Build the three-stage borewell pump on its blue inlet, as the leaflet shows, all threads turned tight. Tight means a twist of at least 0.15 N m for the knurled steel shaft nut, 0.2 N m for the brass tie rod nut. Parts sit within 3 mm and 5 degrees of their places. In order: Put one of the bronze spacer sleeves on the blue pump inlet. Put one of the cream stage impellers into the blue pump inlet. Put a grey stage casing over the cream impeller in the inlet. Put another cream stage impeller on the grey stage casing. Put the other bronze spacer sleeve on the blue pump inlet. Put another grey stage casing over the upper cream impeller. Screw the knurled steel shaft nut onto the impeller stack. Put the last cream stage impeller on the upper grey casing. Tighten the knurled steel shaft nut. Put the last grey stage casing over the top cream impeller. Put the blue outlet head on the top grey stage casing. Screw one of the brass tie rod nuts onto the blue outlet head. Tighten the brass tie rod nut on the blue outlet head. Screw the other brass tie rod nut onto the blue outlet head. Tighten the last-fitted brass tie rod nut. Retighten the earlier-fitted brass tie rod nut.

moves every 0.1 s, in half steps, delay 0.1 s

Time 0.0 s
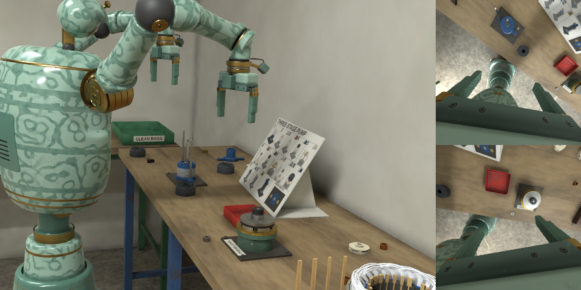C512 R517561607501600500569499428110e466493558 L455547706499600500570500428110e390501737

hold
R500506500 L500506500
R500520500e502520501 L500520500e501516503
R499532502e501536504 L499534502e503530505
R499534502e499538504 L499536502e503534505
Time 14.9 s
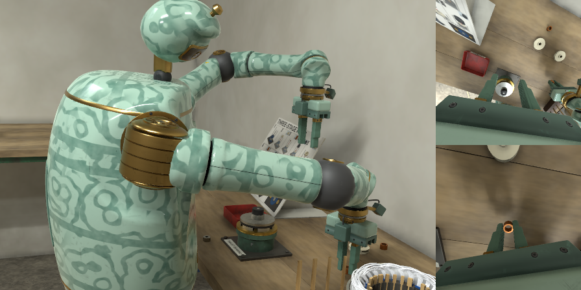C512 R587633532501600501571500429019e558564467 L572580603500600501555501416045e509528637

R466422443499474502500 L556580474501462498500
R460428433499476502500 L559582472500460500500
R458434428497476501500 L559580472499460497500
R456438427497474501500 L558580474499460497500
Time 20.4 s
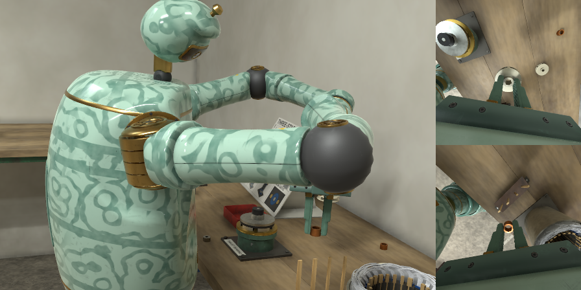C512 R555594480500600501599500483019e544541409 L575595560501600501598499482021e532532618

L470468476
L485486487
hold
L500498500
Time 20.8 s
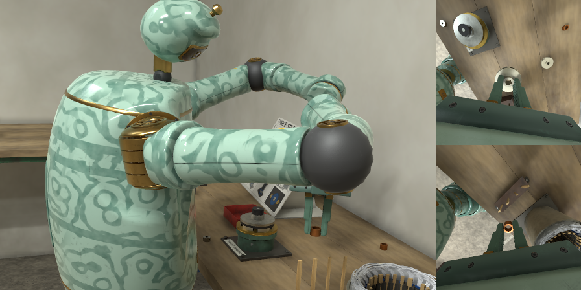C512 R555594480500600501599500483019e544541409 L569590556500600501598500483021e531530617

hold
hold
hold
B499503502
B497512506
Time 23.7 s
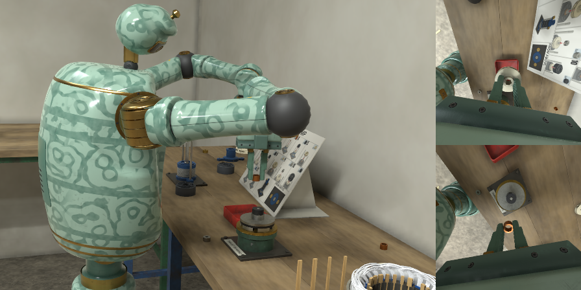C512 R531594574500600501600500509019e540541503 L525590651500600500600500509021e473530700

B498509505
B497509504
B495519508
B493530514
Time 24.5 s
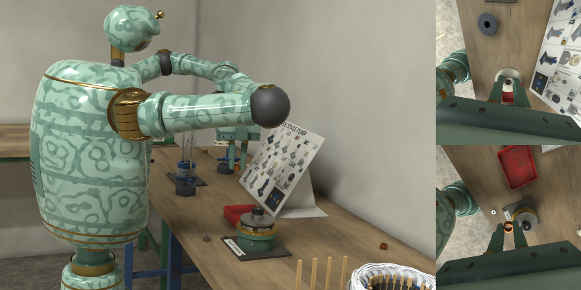C512 R518594600500600501599500516019e532541529 L506590676500600500599500516021e450530722

B494521510
B498510505
B501509505
B502520510
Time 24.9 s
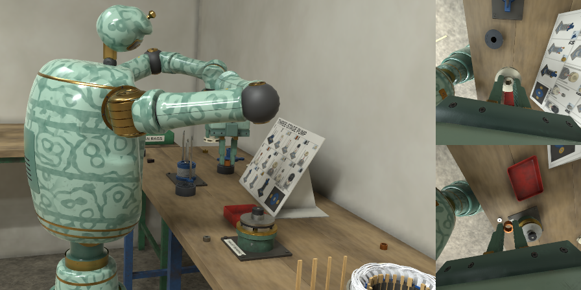C512 R514594608499600501598500519019e529541538 L501589684499600501598500519021e443530728

L499500504 B503534517
B504543522
B505545523
B504539520
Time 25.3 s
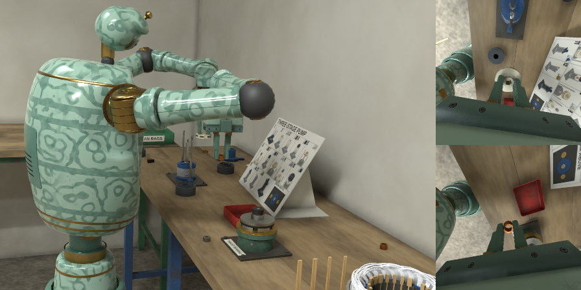C512 R506594634500600500597500525019e527541561 L488590708500600500597500525021e430530745

B503526513
B501512506
B503509505
B509518511
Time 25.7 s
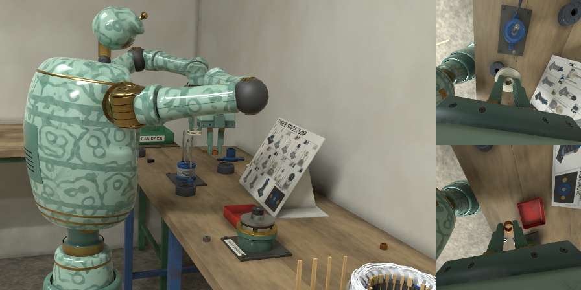C512 R504594640500600501596500527019e526541572 L484589714500600501596500527021e423530753

B515531518
B518539522
B518541523
B516536520
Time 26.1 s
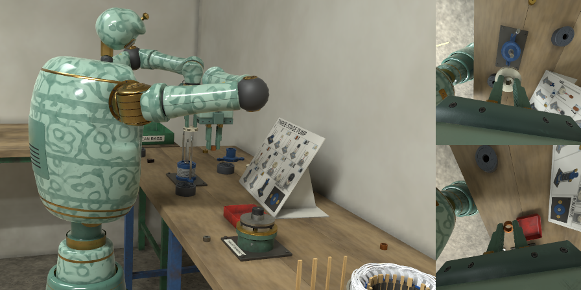C512 R501594667500600500594500534019e527541596 L476590740500600500594500534021e414530771

B512525514
B506512507
hold
hold
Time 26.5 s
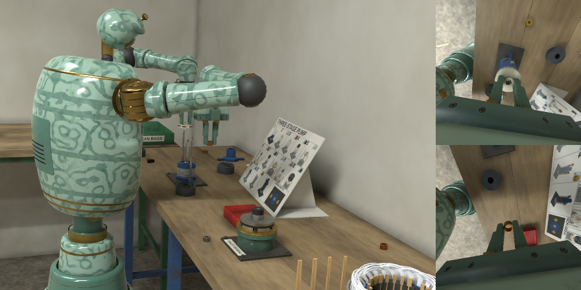C512 R500594674499600501593500536019e527541607 L473590746500600500594500535021e409530779

hold
hold
hold
hold
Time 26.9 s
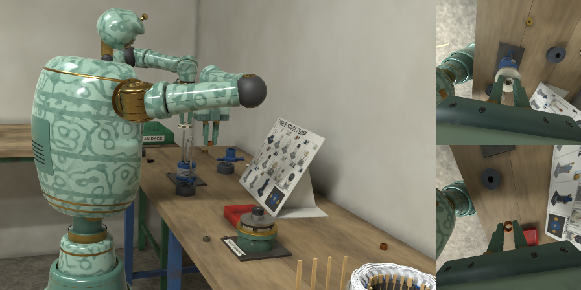C512 R500594674499600501593500536019e527541607 L473590746500600500593500535021e409530779

hold
hold
hold
hold
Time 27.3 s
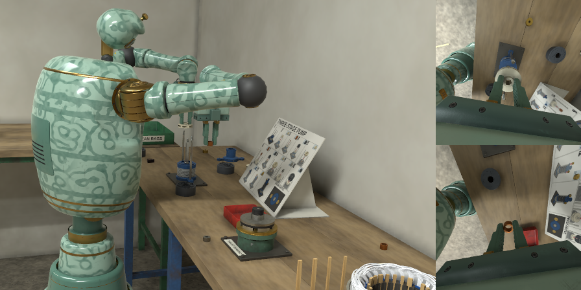C512 R500594674499600501593500536019e527541607 L473590745500600500593500535021e409530779

hold
L506508487
L512522476
L514536475
L510544480
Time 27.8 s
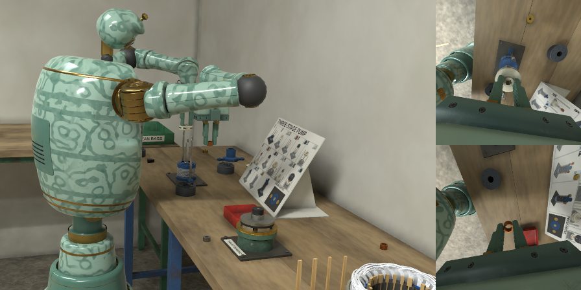C512 R500594673499600501593500536019e527541607 L475593742499600501594500535021e413532778

L504538489
L499530496
L498526499
L498526499
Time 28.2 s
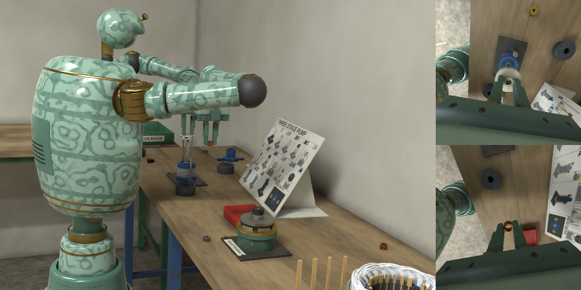C512 R500594673499600501593500536019e527541607 L476601740500600500594500535021e415536778

L500528500
L500530500
L498544499
L498558499
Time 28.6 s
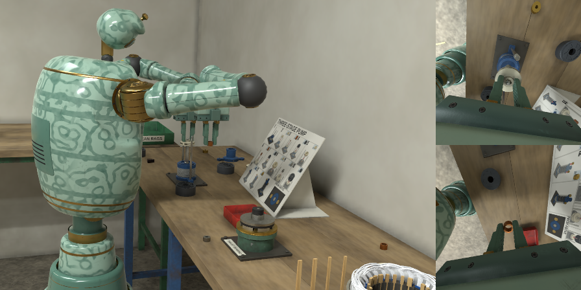C512 R500594673499600501593500536019e527541607 L476610740500600500593500535021e416541778

L498562499
L498558499
L498546499
L498530499
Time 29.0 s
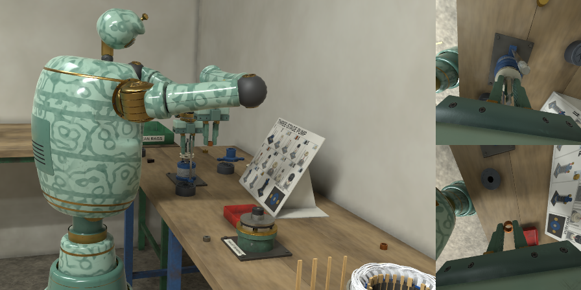C512 R500594673499600501593500536019e527541607 L476622740500600501594500535021e418548778

L496514499
hold
hold
L498504499499500502513
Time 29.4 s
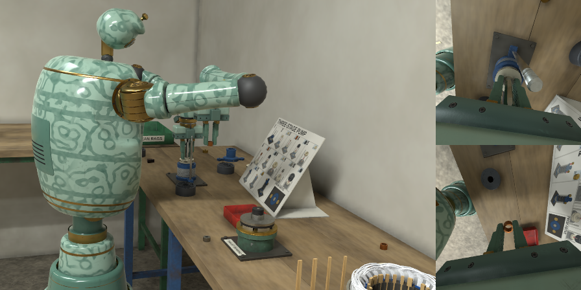C512 R500594673499600501593500536019e527541607 L476623740500600500593500536021e418549778

hold
L496504499
L496504499500500500500
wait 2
L496484499
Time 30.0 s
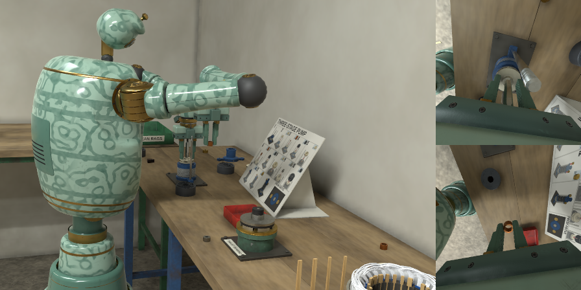C512 R500594673499600501593500536019e527541607 L477623740500600500593500536033e418549778

L496462499
L500426500
R497498501 L499402502
R493498515 L491396510
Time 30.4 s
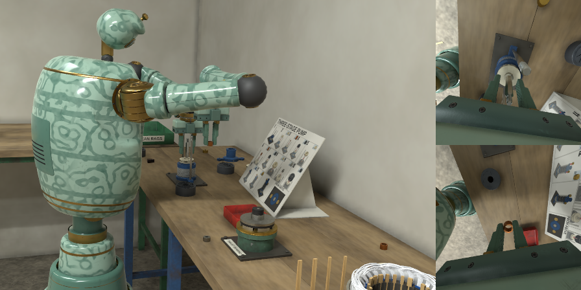C512 R500594674499600501593500536019e527541607 L476612741500600500593500536034e416541778

R485498533 L481404521500500500540
R476498562 L460432548500500500540
R467498586 L438458571500500500540
R461498599 L428482582500500500526
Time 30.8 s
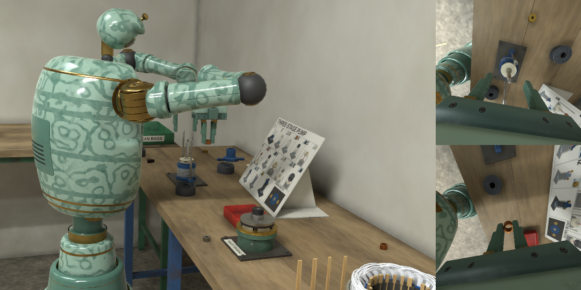C512 R496594683499600500593501536019e526539622 L470595748500600500593499536074e403532782

R459496603 L425496585
R462496601503500499500 L425502585
R462496601 L425502585
R460496601 L425502585
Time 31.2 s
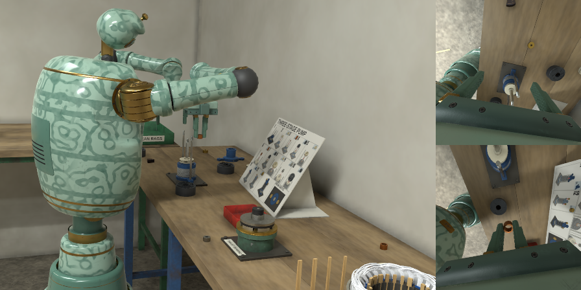C512 R487593708500600500593500536019e519537644 L452593769501600500593499536100e381535786

R459496603e447506596 L425502585
R462498601e442512591 L425502585
R462498599503500499500e436512585 L424502587
R466502588e434512576 L424502587
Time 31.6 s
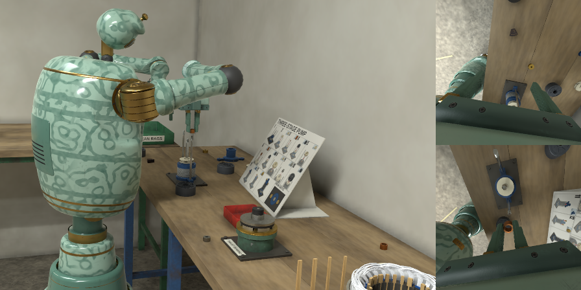C512 R480593728500600500593500536019e507539664 L438594785501600500593499535100e363539786

R471506573e441514561 L423504585
R480506550e458514541 L425504585
R489504528 L426502588
R496500511 L427500586
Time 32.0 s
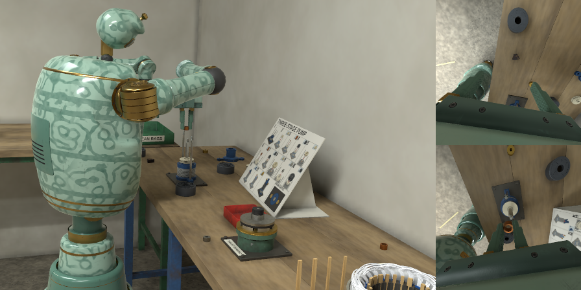C512 R475594742500600500593500536019e497541674 L422594804501600499593499535100e351544783

R499500502500500500500 L429500580
L443502562
L464502541
L483500522
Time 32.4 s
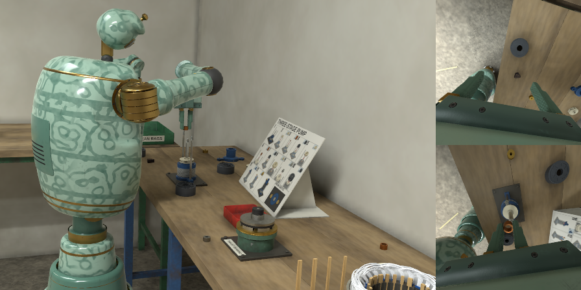C512 R474594743500600500593500536019e497541674 L408595820501600499593499536100e346547781

R501498498 L494500506501500503500
hold
L500498500
hold
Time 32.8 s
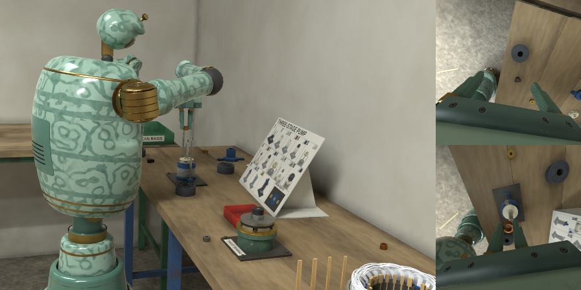C512 R475594743500600500593500536019e497541674 L408595821500600500593500536100e347547781

hold
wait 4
R507510492
R515524486499500502500
R512536487
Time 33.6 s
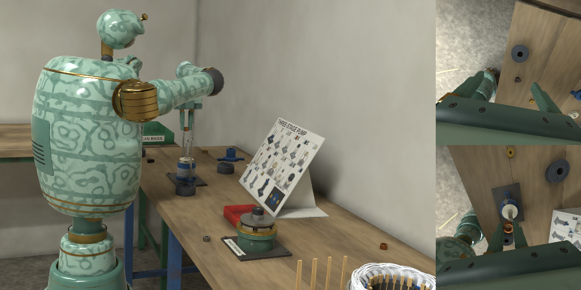C512 R476597741500600500593500536019e499543673 L408595821500600500593500536100e347547782

R506542494
R501542498
R498538499
R498540499502500501500
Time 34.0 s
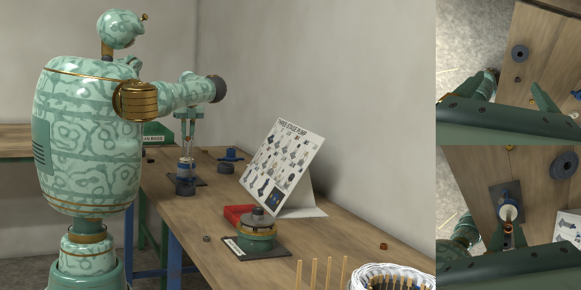C512 R477606741499600500593501536019e500549673 L408595821500600500593500536100e347547781

R498546499
R498554499
R498558499
R498546499
